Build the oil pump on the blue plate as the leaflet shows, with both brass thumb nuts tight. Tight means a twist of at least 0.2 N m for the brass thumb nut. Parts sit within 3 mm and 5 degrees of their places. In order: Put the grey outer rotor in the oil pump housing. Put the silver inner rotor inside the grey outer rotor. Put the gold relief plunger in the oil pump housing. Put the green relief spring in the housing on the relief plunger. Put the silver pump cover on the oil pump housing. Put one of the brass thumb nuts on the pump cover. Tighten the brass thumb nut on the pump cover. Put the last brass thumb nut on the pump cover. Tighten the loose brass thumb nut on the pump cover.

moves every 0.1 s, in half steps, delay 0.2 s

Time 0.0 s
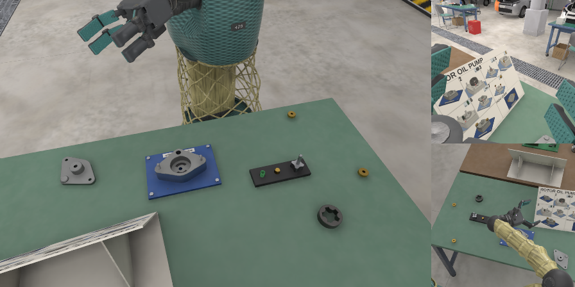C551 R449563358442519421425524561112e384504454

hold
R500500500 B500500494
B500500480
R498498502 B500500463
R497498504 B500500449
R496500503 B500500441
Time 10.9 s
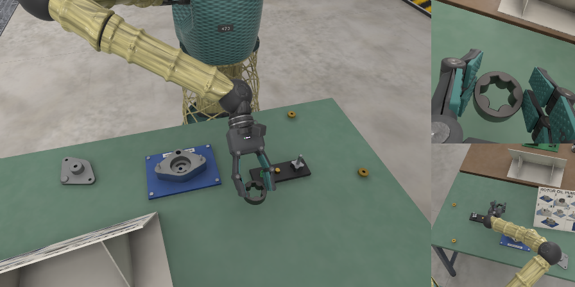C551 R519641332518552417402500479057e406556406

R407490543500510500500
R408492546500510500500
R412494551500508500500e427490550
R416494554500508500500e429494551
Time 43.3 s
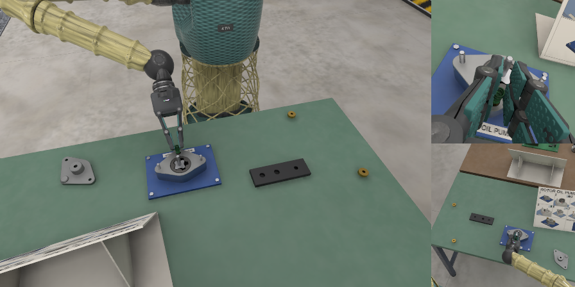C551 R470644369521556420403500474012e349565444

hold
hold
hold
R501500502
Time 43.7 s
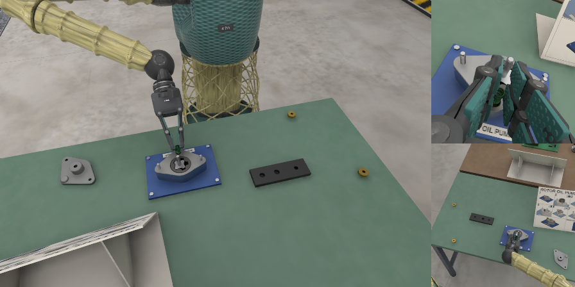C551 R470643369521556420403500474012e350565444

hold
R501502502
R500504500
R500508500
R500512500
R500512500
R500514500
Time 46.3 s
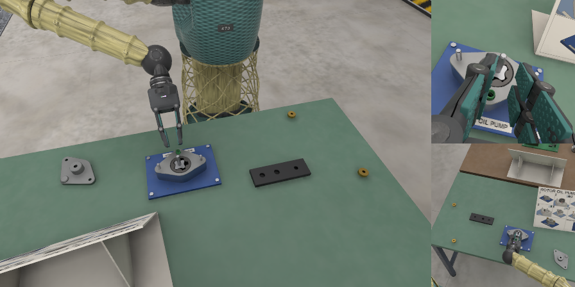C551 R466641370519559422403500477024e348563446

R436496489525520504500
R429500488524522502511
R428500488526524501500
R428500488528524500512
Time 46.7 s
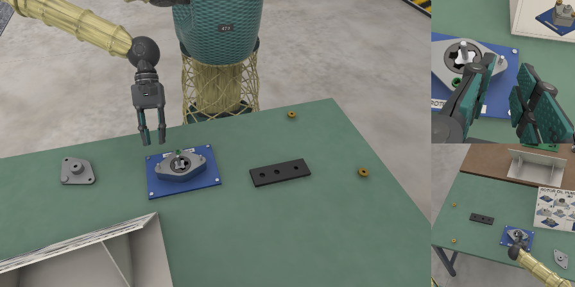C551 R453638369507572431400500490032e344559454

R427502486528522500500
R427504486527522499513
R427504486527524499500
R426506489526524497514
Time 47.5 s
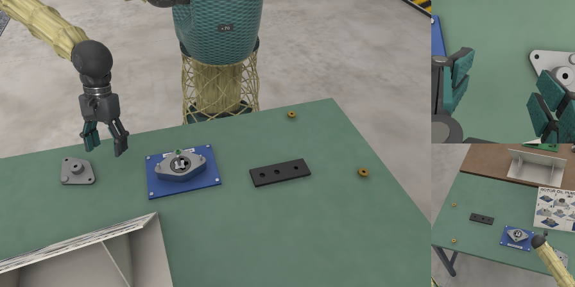C551 R421640363492593465403501525077e339559463

R430510489523522494500
R432510489523522492500
R435512490522522490500
R439514490520520491500
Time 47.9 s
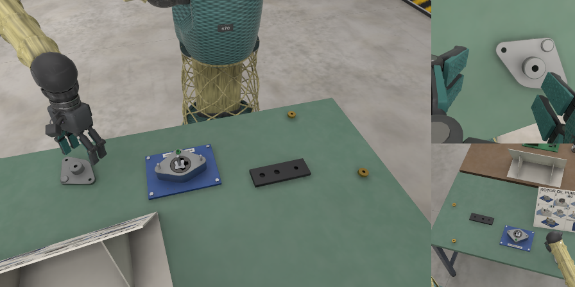C551 R405642361493598483409501541085e338561464

R452516492516516492500
R468518495511512496500
R482514496506506498500
R493508498
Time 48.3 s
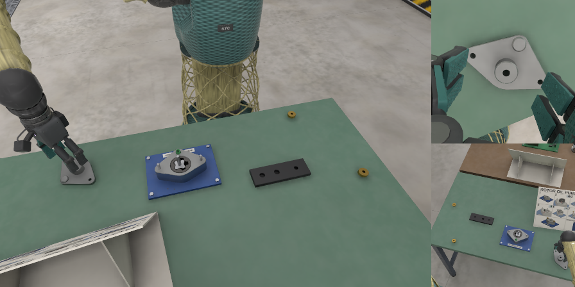C551 R393646359499600498415501553085e337563464

R500504500
hold
hold
hold
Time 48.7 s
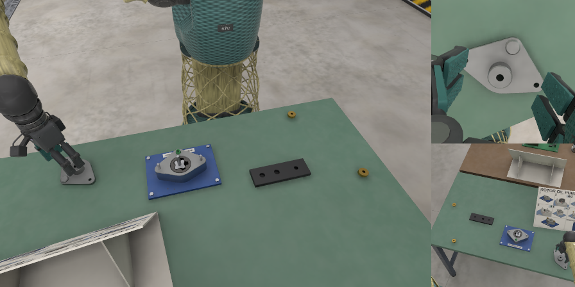C551 R392648358500600499416500554085e337564463

hold
hold
R503498501
hold
R503498501
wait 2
R503504503500500500494e499508498
R506510504500500500478e499508498
R507518508e499508498
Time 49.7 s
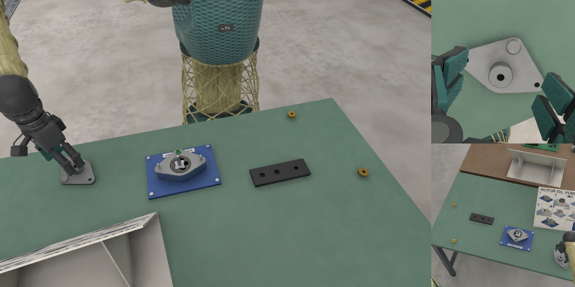C551 R392648358500600499416500554085e337564463

R508522510502500499469e499506498
R508526510e499506498
R507524508e499506498
R504522505e499506498
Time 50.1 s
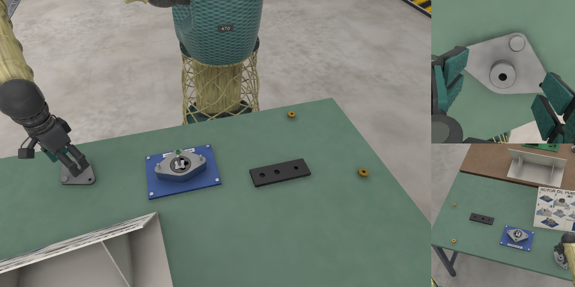C551 R393652360500600500416500554079e337566463

R501518502e499506498
R501514502e499506498
R501508502
hold
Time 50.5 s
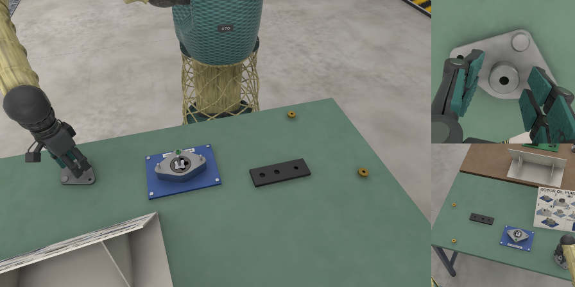C551 R394657361500600500416500554054e337567462

R502500499
R502500499500500500472
hold
hold
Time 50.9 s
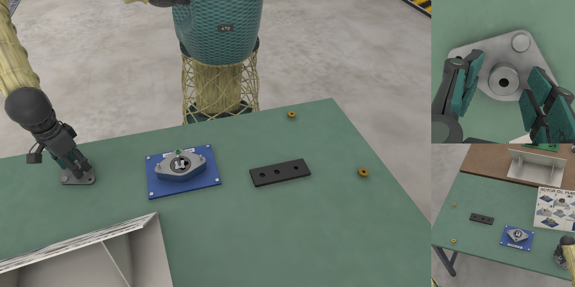C551 R394658361500600500416500554054e337567462

hold
hold
hold
hold
hold
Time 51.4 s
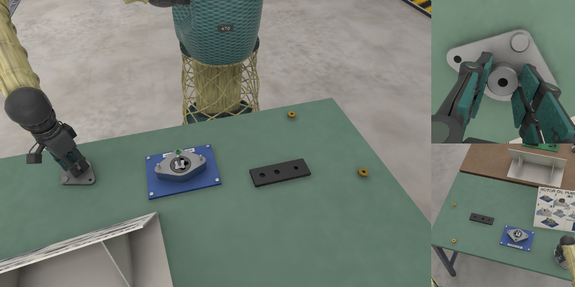C551 R394658361500600500416500554034e337567462

hold
R501498502500500500490
hold
hold
R502498499
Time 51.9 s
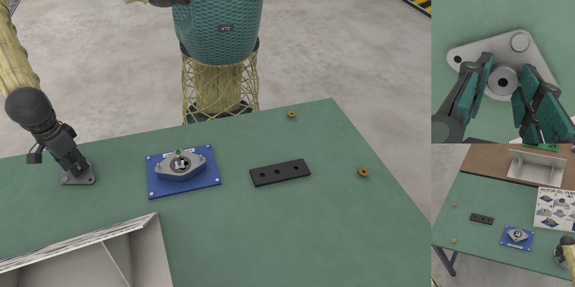C551 R394658361500600500416500554034e337567462

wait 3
R501494502
R501488502
R502478499
R504468500500498500500
R509460501498490501500
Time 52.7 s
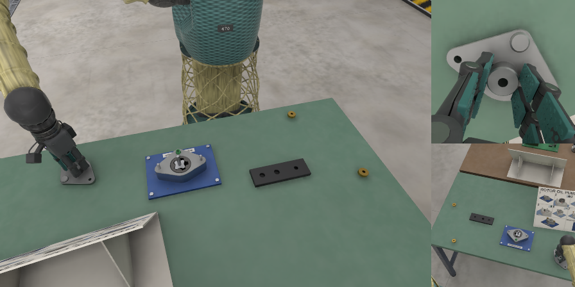C551 R394657361500600501416500554034e337567463

R515458501499480503500
R523462500499464503500
R532468499498450501500
R536474500498444501500
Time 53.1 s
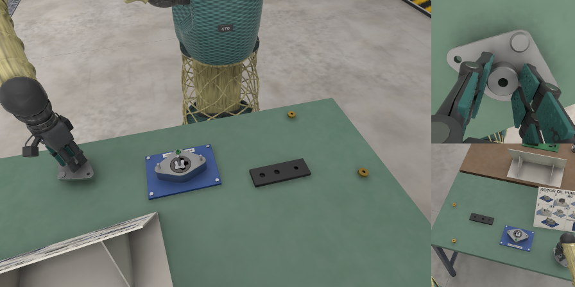C551 R395650361500600500412500548034e337565463

R538476499501442502500
R540476498501442502500
R540478498500442500500
R539478501500440500500
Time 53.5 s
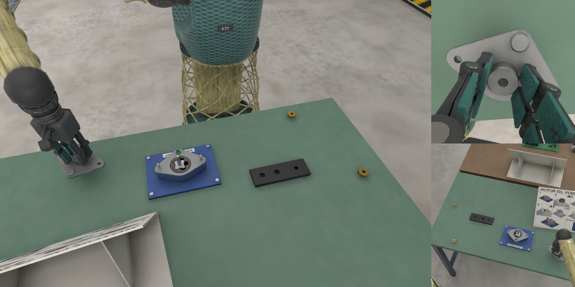C551 R402644360499600499400500509034e339562461

R539480501500440500500
R540480498500442500500e511498483
R540480498498442501500
R542482497498440501500
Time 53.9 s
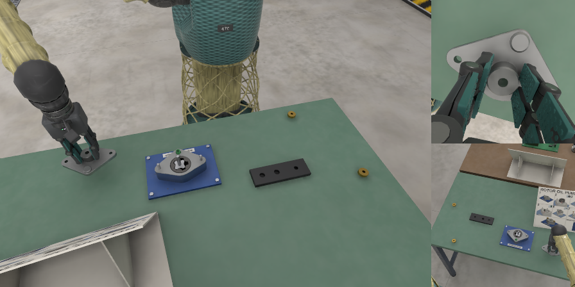C551 R410640360500600499406500465034e342560458

R540482500500442500500
R540482500501442502500
R540484500501442502500
R542484497500440500500
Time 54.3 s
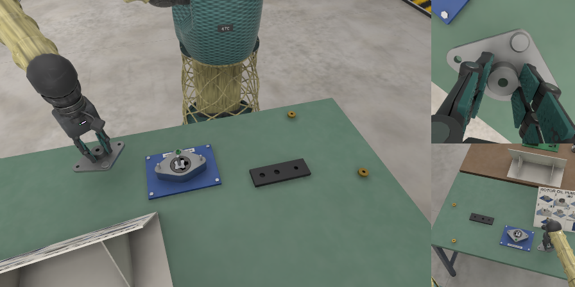C551 R419637360500600499431500428034e345558454

R542486497500440500500
R542486499498440501500
R545486501498438501500
R545486501500436500500
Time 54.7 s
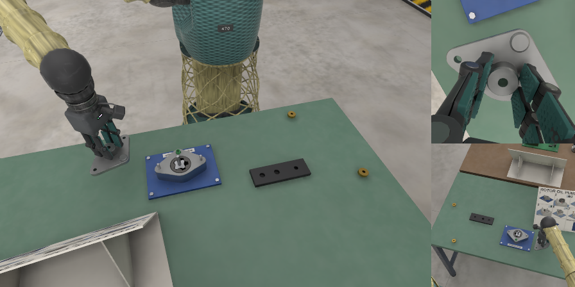C551 R428634359500600500470500405034e349556449

R546488498501436502500
R546488498501436502500
R547490500500436500500e521502475
R546490498498436501500e517506477
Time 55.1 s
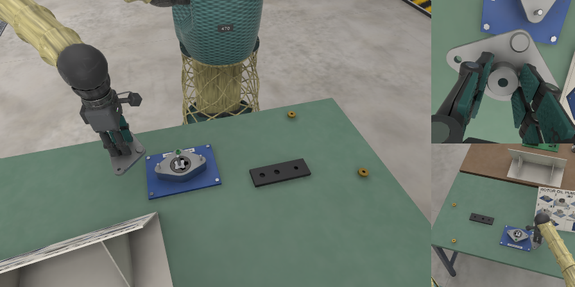C551 R437632359500600500517500402034e353554444

R544492499498438501500e521502475
R546494498500438500500
R545494501500438500500
R544496499500438500500
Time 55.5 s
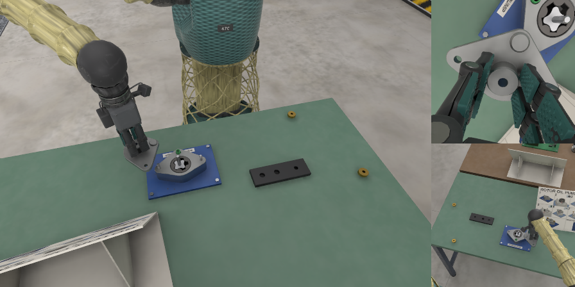C551 R447630359500600500561500421034e358554439

R544496499498440501500
R544496499498440501500
R544498499500440500500
R544500499500440500500
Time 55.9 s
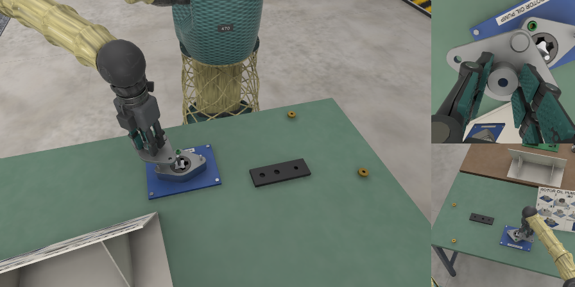C551 R457630358500600500590500457034e363554433

R544502499498440501500
R540506500499444503500
R534510500501452502500
R525514499500466500500
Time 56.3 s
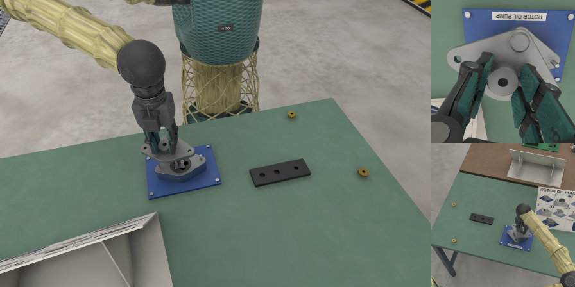C551 R466630358500600499600500502034e369555428

R515516499499480498500
R507514502
R503508501500498500500
hold
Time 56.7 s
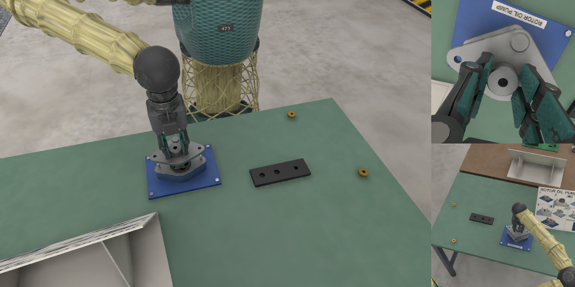C551 R472634358500600500596500529034e373556425

hold
hold
R499498503
hold
hold
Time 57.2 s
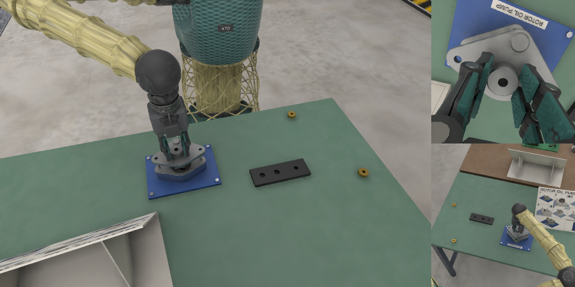C551 R472635358500600500596500529034e373557424

R501498502
R501502502
R501506502
R501512502
R500516500
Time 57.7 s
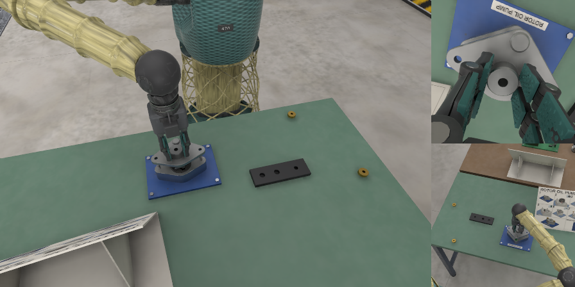C551 R472636358500600500596500529034e372557424

R500518500
R500516500
R501516502
R501516502
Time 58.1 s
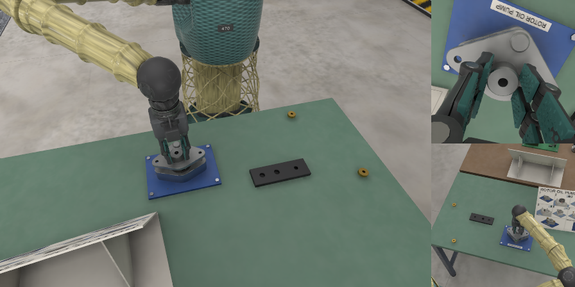C551 R472640358500600500596500529034e372558424

R500518500
R502520499
R502514499
R500508500
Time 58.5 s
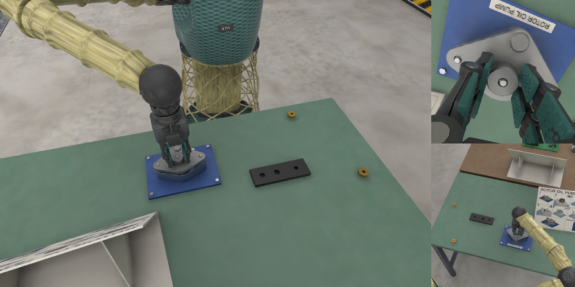C551 R472644358500600500596500529034e372560423

hold
hold
R500504500500500500514
hold
hold
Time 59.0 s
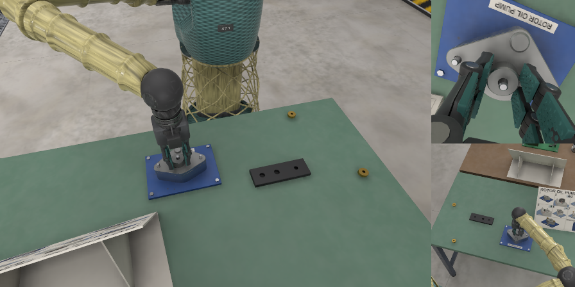C551 R472645358500600500596501529034e373561423

hold
hold
hold
R503494501
R503486501
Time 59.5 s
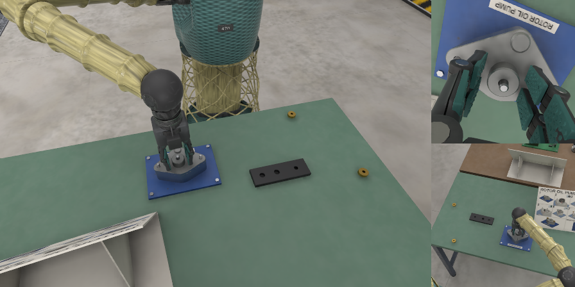C551 R471646358500600500596500529048e373561423

R506476504e499496503
R514466508e503492501
R530462517500504500500
R548464527500506500500
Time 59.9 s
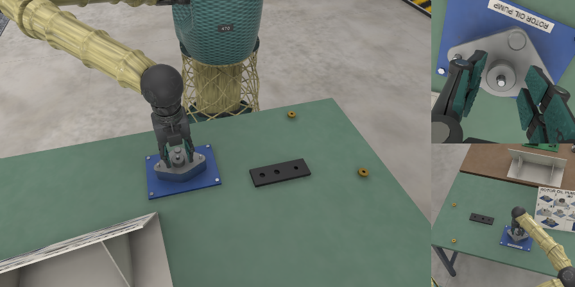C551 R472642359500600500596500529048e373560423

R566474540500506500500
R577484546500508500503
R581490547500508500500
R584492548502508499507
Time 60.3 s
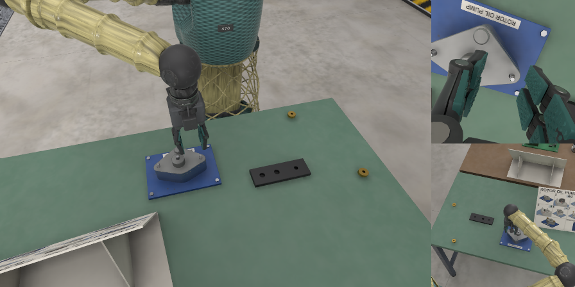C551 R484636365500600499597501525048e377556421

R584494550502510499500
R585498552500510500506
R587502551499508498500
R587504551501508497506
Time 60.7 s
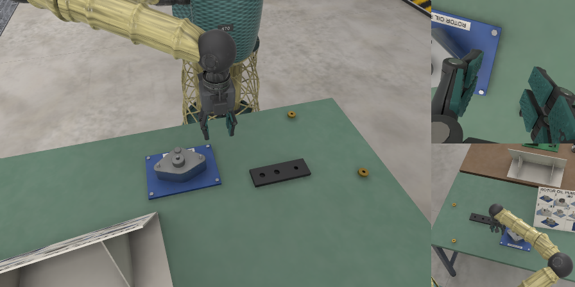C551 R501634376499600500598501518059e389550416

R587508551502508499500
R590510552500510500506
R587512551500510500500
R584514550501508497504
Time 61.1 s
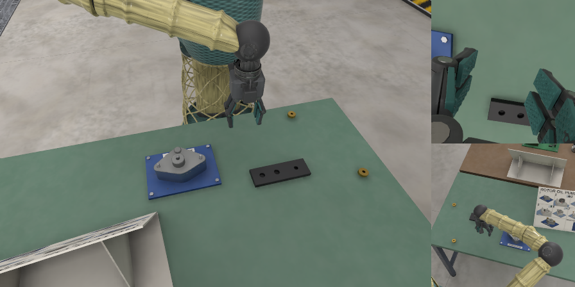C551 R520636387499600499599501512071e404546411

R584518550501508497500
R584520550499510498500
R584520548500510500500
R582522549500508500500
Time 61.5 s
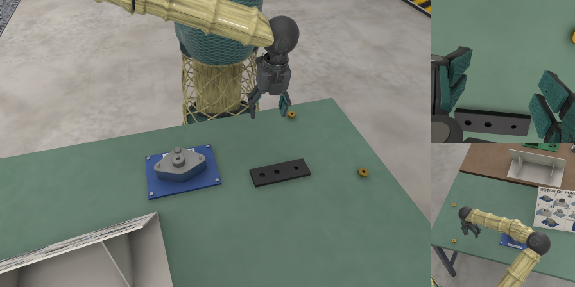C551 R539639398499600500600501505079e422544406

R577528546501508497500
R571530542501508497504
R557530532499506498500
R543528525499504498500
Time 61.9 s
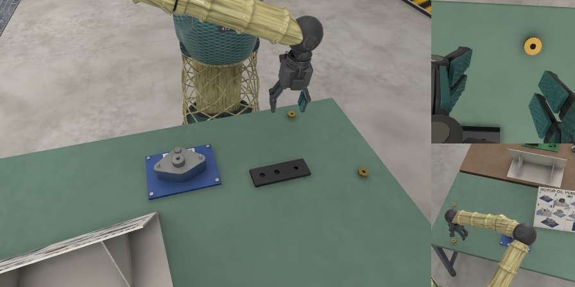C551 R556645409499600500600501498079e441544404

R523520515499502498497
R508512505
R501506502
R500502500
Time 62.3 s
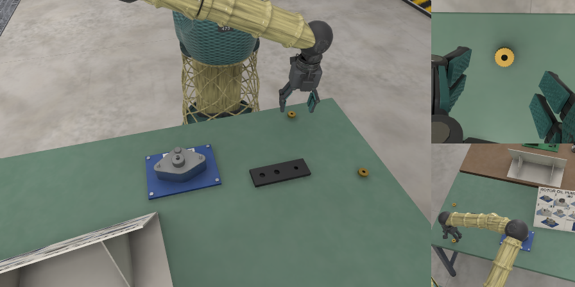C551 R564650413500600499600500495080e452546402

hold
hold
hold
hold
hold
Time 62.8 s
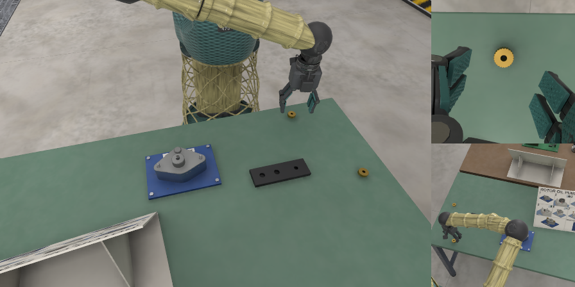C551 R564651413500600499600500495080e453546402

R498500501
hold
hold
R500500500
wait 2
R499506503500500500493
R500514504503500501475
R499524509
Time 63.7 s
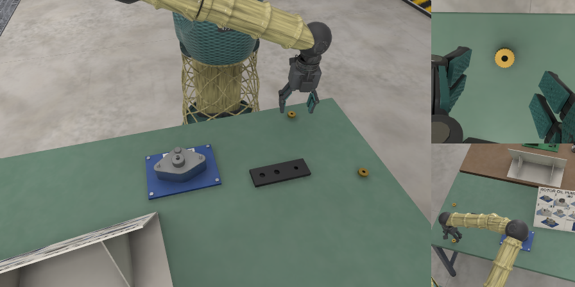C551 R563651413500600499600500495080e452546402

R498530511500500500482
R498532511
R499530509
R500526504502500499500
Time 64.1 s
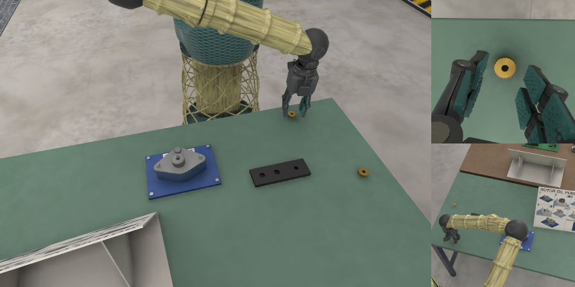C551 R563656415500600500600500495044e453549401

R501520502
R501514502
R501510502
hold
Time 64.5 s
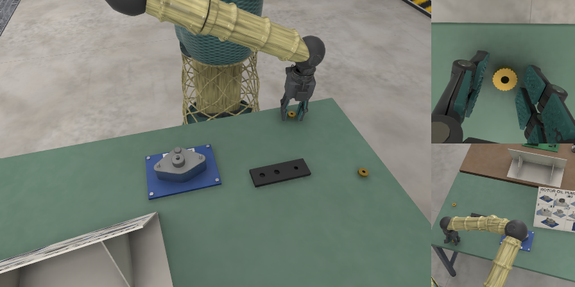C551 R563662416500600501600500495044e454552400

hold
R500498500500502500475
hold
R500500500
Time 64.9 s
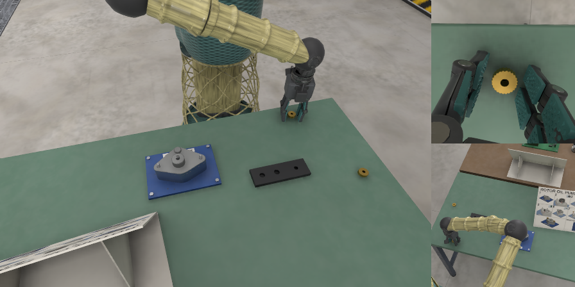C551 R563662416500600501600500495044e455552400

hold
hold
hold
R500496500500500500493
R500490500500500500504
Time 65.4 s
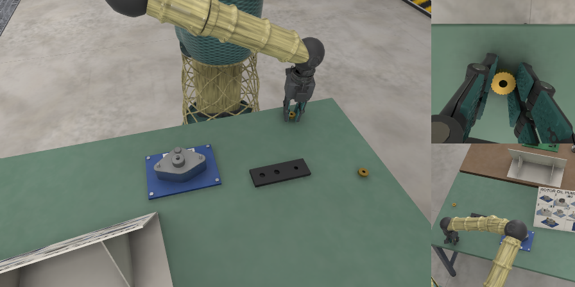C551 R563662416500600501600500494024e455552400

R500480500
R498470501
R492456496500498500500
R483446489498496501500
